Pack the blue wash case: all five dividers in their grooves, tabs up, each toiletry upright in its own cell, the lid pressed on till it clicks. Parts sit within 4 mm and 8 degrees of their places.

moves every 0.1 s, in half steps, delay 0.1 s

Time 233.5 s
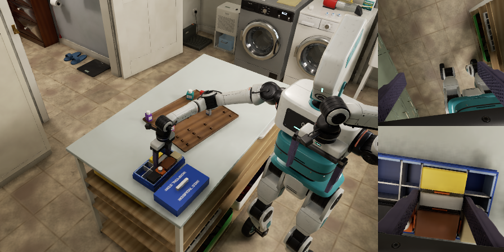C541 R471803527492599506561500580080e531742573 L598697414500600500433500574128e671647417

R504430512500504500500
R514418532500510500491
R528442566498520499500
R542478598499528497500
R545498607498530496500
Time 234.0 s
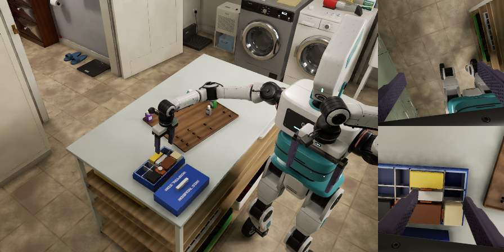C541 R475787537492599507569501572080e532735582 L598697413500600500433500574128e671647417

R545504604498530496500
R543504596499530497500
R541504590499528497500e544344543
R542504593498528496500
R544504606497530498500
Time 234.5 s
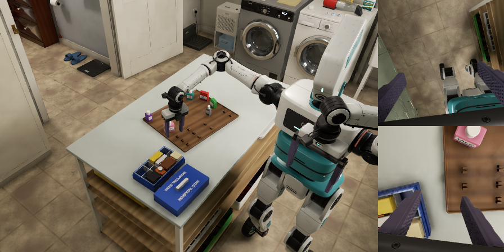C541 R487788565496600507586500550071e545703604 L598697413500600500433500574128e671647417

R547506612497532498500
R548504613497534498500
R550506614498534499500
R550506614499532497500
R548506613499532497500
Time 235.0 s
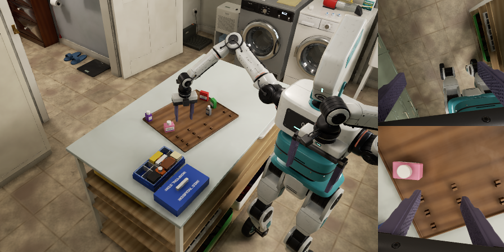C541 R500790596498600505598501521071e559680607 L598697414500600500433500574128e671647417

R547506615498534499500e541492518
R547506615498534499500e540500519
R548506613498532499500e534506518
R548506613498532499500e529510518
R548506613500534500500e526514518
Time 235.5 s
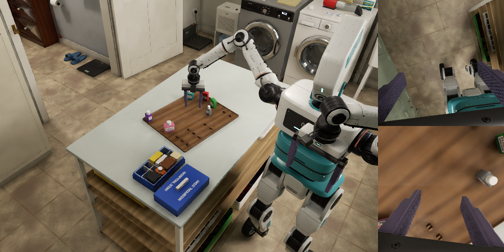C541 R513791627500600502599500489071e570678612 L598697414500600500433500574128e671648417

R548506613500534500500e521522520
R547506612498532499500e516532519
R546506610498532499500e510538518
R543506603500530500500e507540516
R539504591500526500500
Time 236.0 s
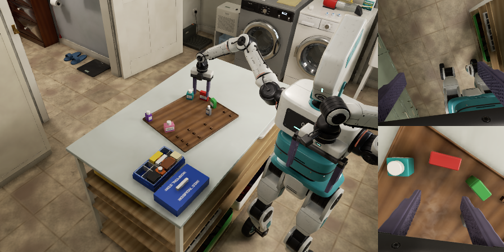C541 R526793658501600500591499458071e576686618 L598697414500600500433500574128e671647416

R528502566500520500500
R516502543502512501500
R508500519
R501500505503502499500
hold
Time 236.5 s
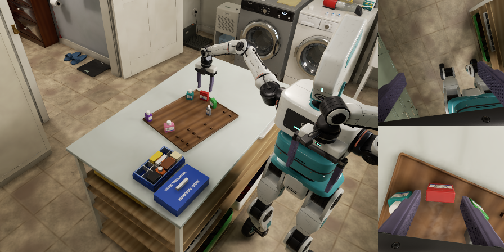C541 R531793671500600499585500447071e576694620 L598697414500600500433500574128e671647416

R500500500
R500502500500498500500
R498508499500492500500
R496518495500488500500
R498528496500490500500
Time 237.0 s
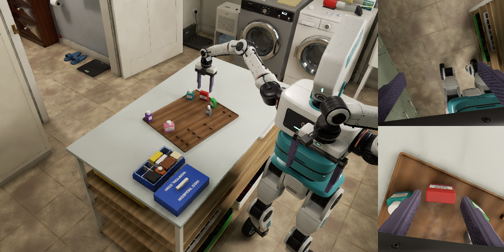C541 R531795671500600500586500450071e576695620 L598697414500600500433500574128e671647417

R499534497
R500532500
R499524502
R500512500
R498504499
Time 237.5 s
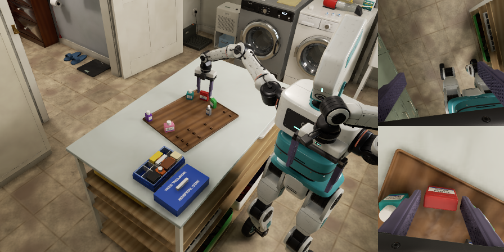C541 R531802671500600500588500453071e574700621 L598697414500600500433500574128e671647417

hold
R500500500500500500460
R500500500500500500460
R502500501500500500460
hold
R500500500500500500460
R500500500500500500490
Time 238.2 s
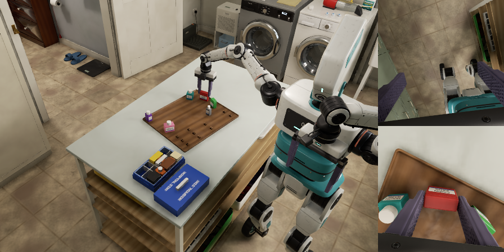C541 R531803671500600500588500453057e574700621 L598697414500600500433500574128e671647417

R500500500500500500490
R500500500500500500490
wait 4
R500478500
R500454500
R501428498
R501414498
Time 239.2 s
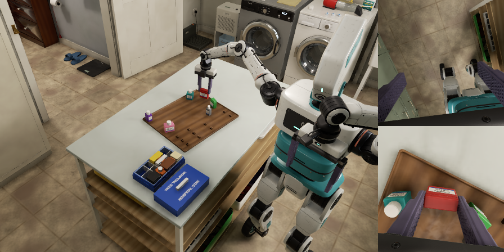C541 R531796671500600500588500452056e575696620 L598697414500600500433500574128e671647417

R500426500
R500450500e511482497
R500476500
R500492500
hold
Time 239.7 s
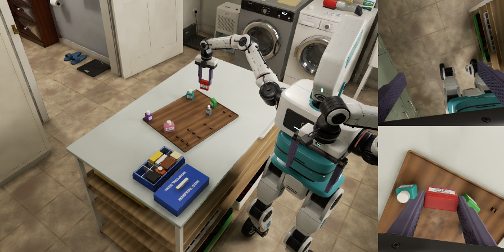C541 R531781671500600500588500453056e578688619 L598697414500600500433500574128e671647417

hold
B501500500
B508500500
B518500500
B522500500
R497500498501500498500 B515500500
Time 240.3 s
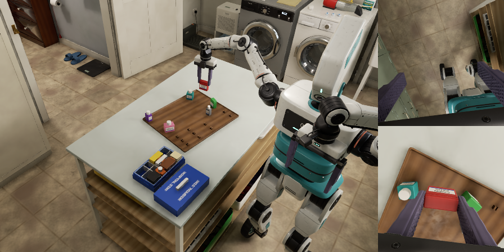C541 R529781669500600500588500453056e576688616 L595697412500600500433500574128e668647414

hold
hold
hold
hold
hold
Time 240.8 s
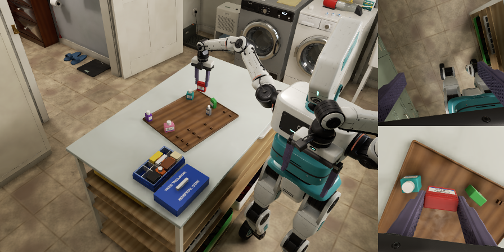C541 R526781666500600500588500452056e572688614 L592697409500600500433500574128e665647412

hold
hold
hold
R492500481500496500500
R482500461500490500500
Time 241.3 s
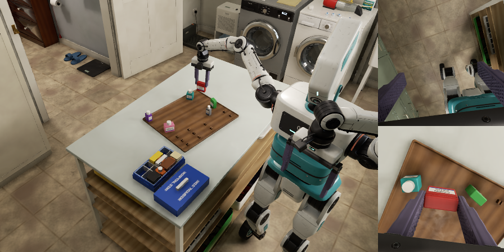C541 R525781666500600500588500453056e572688614 L592697409500600500433500574128e665647412

R471498436500484500500
R463498415500478500500
R457500401500474500500
R452500394497474501500e491472483
R451500391497474501500e488480486
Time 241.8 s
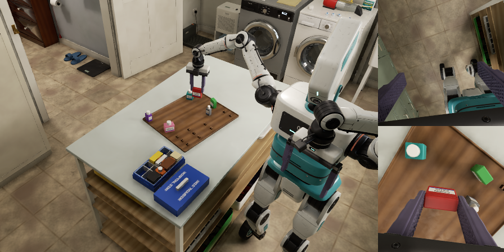C541 R517781647501600501595500468056e572678609 L592697409500600500433500574128e665647412

R451500391497472501500e482484484
R451500391498472499500e475488483
R449500390498472499500e470492484
R451500391499472502500e467498485
R451500391499472502500e467502485
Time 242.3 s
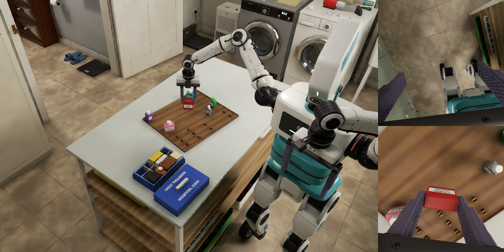C541 R503781616501600501600499494056e565674605 L592697409500600500433500574128e665647412

R452500389497474501500e460510485
R451500391498474499500e457516486
R450500393499472502500e454524487
R451500391499472502500e452532487
R451500391497472501500
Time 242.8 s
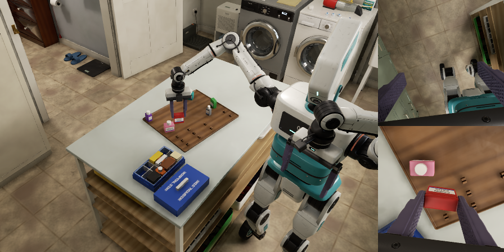C541 R490781586500600501598500521056e554677600 L592697409500600500433500574128e665647412

R453500397497474501500
R466500421499480502500
R476498446499486502500e473544495
R481498458499490502500e477554500
R482500461500490500500e479572504
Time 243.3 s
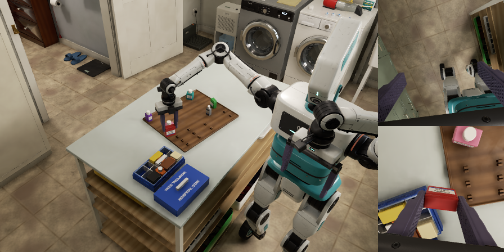C541 R479781562500600500591500541056e541690597 L592697408500600500433500574128e665647412

R479500457500488500500e475598499
R482500468e482624499 Le500502500
R487502476499496502500e485630486
R485498470499494502500e481600470
R487498467502492501500e478564463
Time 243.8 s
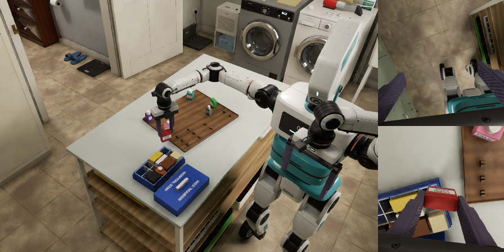C541 R475781553500600499588500548056e536718596 L592697409500600500433500574128e665648412

R488500469502492501500e480540467
R487500471500492500500e482530468
R486500473500492500500
R487500471500492500500
R479502450500488500500
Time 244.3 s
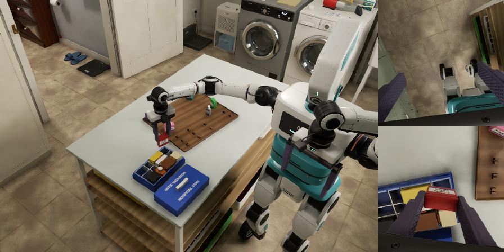C541 R471781544501600500584500555056e531731586 L592697409500600500433500574128e665647412

R463502417499480502500e458518419
R452500394501474503500e453508397
R449496390501472503500
R454498395499472502500
R457500404499476502500
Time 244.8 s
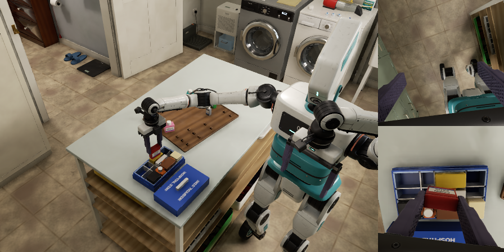C541 R461781522501600500571499570056e521734562 L592697408500600500433500574128e665648412

R466510428500482504500
R480524460500490504500
R490524485499496502500
R497512498
hold
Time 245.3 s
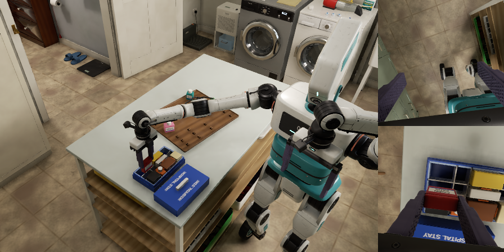C541 R454784506500600500560500580056e517731544 L592697409500600500433500574128e665648412

R500500500
hold
R500504500
R500508500
R501510498
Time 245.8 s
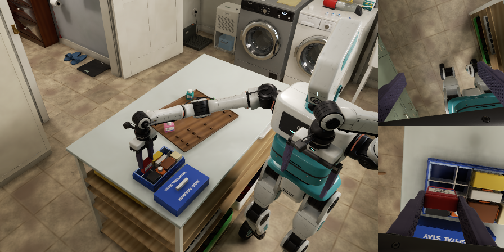C541 R454785506500600500560500580056e517731544 L592697409500600500433500574128e665648412

R501512498
R500512500
R500512500
R500512500
R500510500
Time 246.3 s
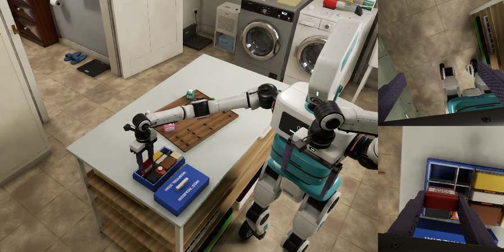C541 R454789506500600500560500580056e518733544 L592697409500600500433500574128e665648412

R500510500
R500510500
R500512500
R500512500
R500512500
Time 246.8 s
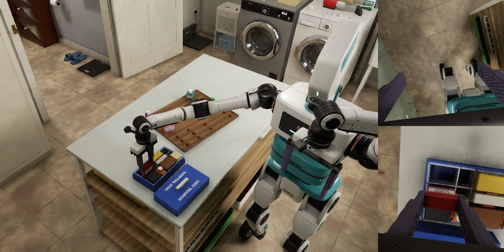C541 R454792506500600500560500580056e518734544 L592697409500600500433500574128e665648412

R500510500
R501510498
R501510498
R500512500
R500512500
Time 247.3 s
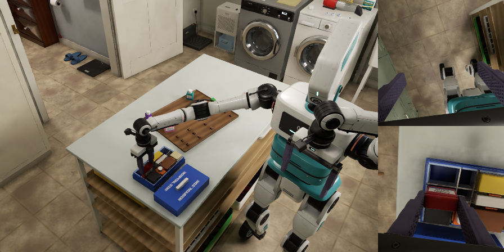C541 R454795505500600500560500580056e518735544 L592697409500600500433500574128e665648412

R500512500
R500512500
R500510500
R500510500
R500512500
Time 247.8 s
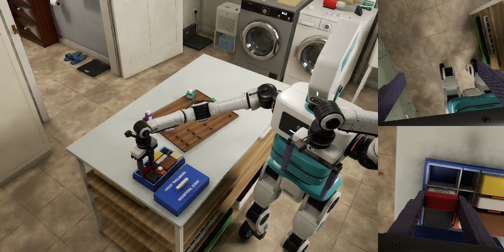C541 R454798505500600500560500580056e519736544 L592697409500600500433500574128e665648412

R500512500
R498510499
R498510499
R499510502
R501512503
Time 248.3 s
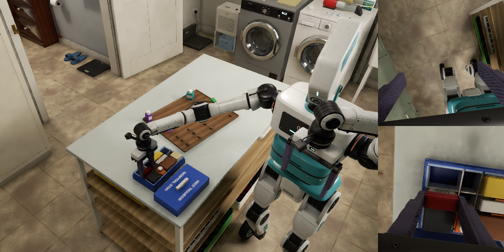C541 R454801505500600500560500580056e519737543 L592697409500600500433500574128e665648412

R500510500500500500510
R500506500500500500508
hold
hold
hold
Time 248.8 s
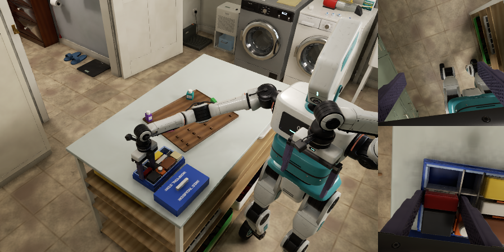C541 R454803505500600500560500580066e519738543 L592697409500600500433500574128e665648412

hold
hold
hold
R500478500
R500458500
R500450500
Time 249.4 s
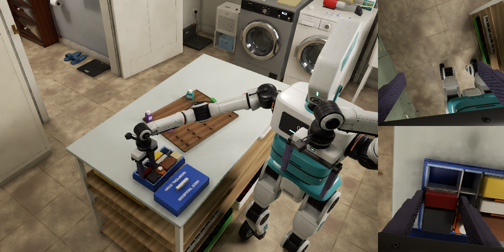C541 R454800505500600500560500580064e519737543 L592697409500600500433500574128e665648412

R500456500
R500474500
hold
hold
hold
B499500500
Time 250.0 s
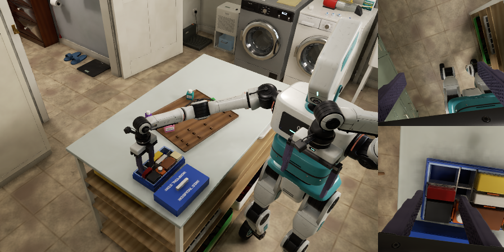C541 R454792505500600500560500580064e518734544 L592697409500600500433500574128e665648412

B490500500
B476500500
B461500500
B452500500
B452500500
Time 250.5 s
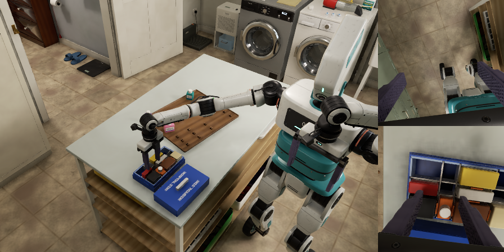C541 R463792514500600500560500580064e525734550 L601697417500600500433500574128e672648418

R500500500 B459500500
B472500500
hold
hold
hold
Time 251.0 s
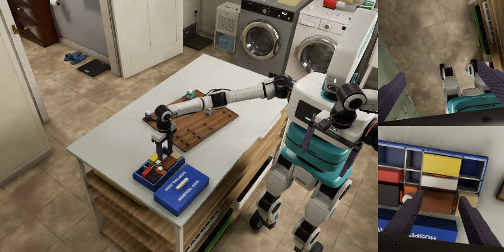C541 R475792525500600500560500580064e539734563 L614697428500600500433500574128e686648431

hold
hold
hold
hold
R505500519500498500476
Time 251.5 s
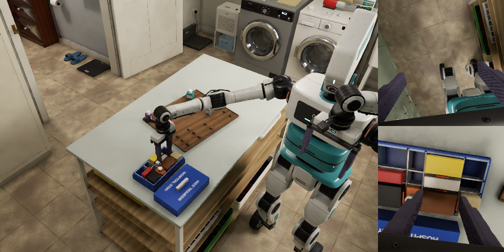C541 R475792524500600500560500580064e538734563 L612697427500600500433500574128e685648430

R511500544
R515500572501496503500
R520500591501494503500
R525500606502492501500
R527502614502492501500
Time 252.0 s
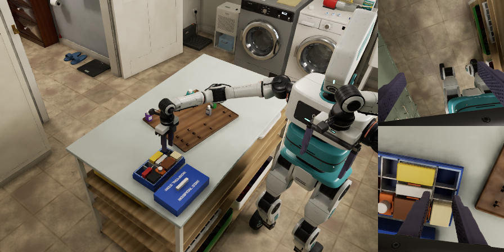C541 R478792542498600501557501582040e541736579 L613697427500600500433500574128e686648430

R526502619502492501500
R526500619502492501500
R526500619502492501500
R528500617502492501500
R528500617502490501500
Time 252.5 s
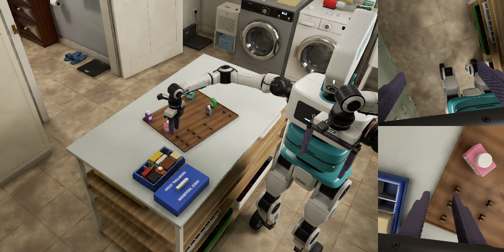C541 R486793575495600503550500586040e552726608 L613697427500600500433500574128e686648430

R529500615502490501500
R526498616501492503500
R525498618501494503500
R526500619501494503500
R526500619501492503500
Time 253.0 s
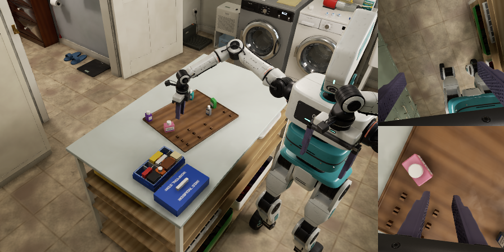C541 R493793607493600504543500590040e564695619 L613697427500600500433500574128e686648430

R526500619501490503500
R528500617503492502500e528496519
R528502617503492502500
R528502617502492501500
R526500619502492504500
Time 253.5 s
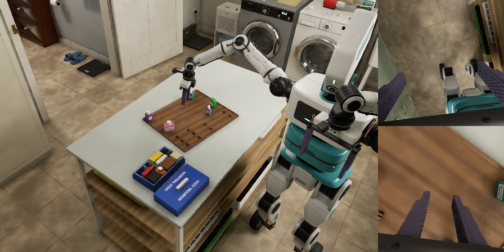C541 R500793640490599503536501593040e572690623 L613697427500600500433500574128e686648430

R526502616502490504500
R524502608503492502500
R520502594502492501500
R517500573502494501500
R511500548
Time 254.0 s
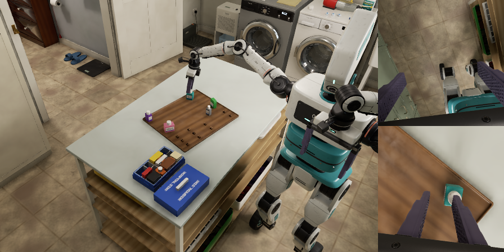C541 R507793669486599503529501596040e573698627 L613697427500600500433500574128e686648430

R504500524
R500500507
hold
hold
hold
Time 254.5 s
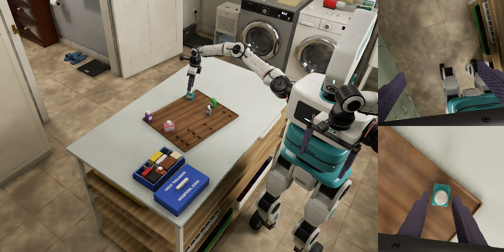C541 R508793674486599504528500596040e572702626 L613697427500600500433500574128e686648430

hold
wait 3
R501514498
R501528498
R499532497
R500528500
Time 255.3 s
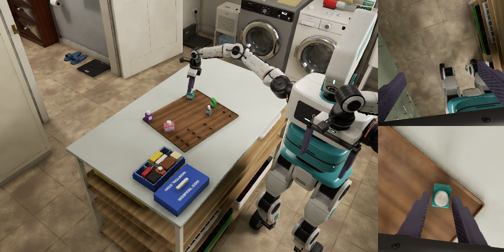C541 R508797673486599504528500596040e571703626 L613697427500600500433500574128e686648430

R500516500502500501500
hold
hold
R500500500500500500460
hold
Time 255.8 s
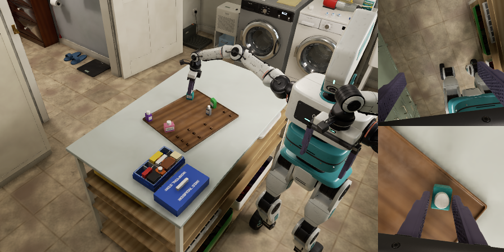C541 R508800673486599504528500596040e571705626 L613697427500600500433500574128e686648430

hold
hold
hold
hold
R500480500
R499458497
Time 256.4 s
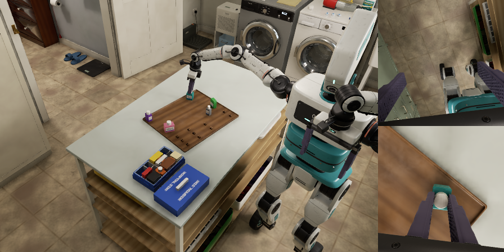C541 R508800673486599504528500596024e571705626 L613697427500600500433500574128e686648430

R498432487500496500500
R493414470498492499500
R482420440498484499500
R475440410499476502500
R471466394499472502500e516460496
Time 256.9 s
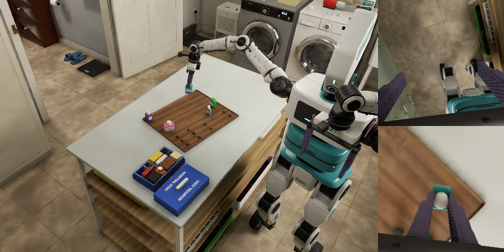C541 R505781663486599504519499598024e576692626 L613697427500600500433500574128e685648430

R468486387497470501500
R465498383498468499500
R466500382498468499500
R469502381497468501500
R468500383497468501500
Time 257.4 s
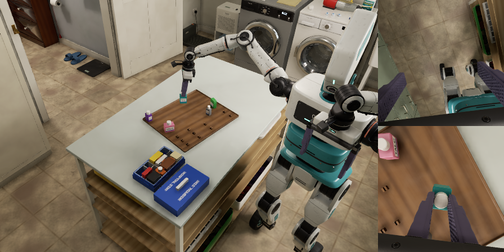C541 R496777631486599499490499599024e576685624 L612697427500600500433500574128e685648430

R468500383497468501500
R468502383500468500500
R467500384500468500500
R467500384497470501500e461546488
R469500385497470501500e458566489
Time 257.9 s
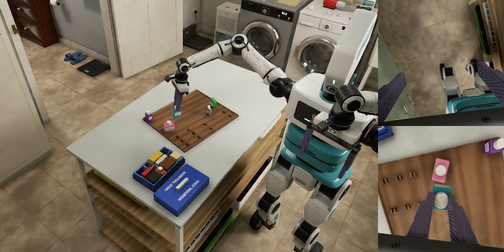C541 R487778599487599495460499591024e568689620 L613697427500600500433500574128e685648430

R469500385499470502500e453604485
R470500395499472502500e451646473
R470500403499474502500e450652447
R471502401500474500500e446618419
R467496389499470502500e444572403
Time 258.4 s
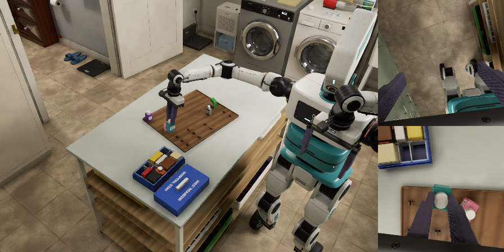C541 R480778570489599490437500577024e555720612 L612697427500600500433500574128e686648430

R469502388501470503500e450540405
R473514402501474503500
R480528429499480502500
R488536465499490502500
R496530491
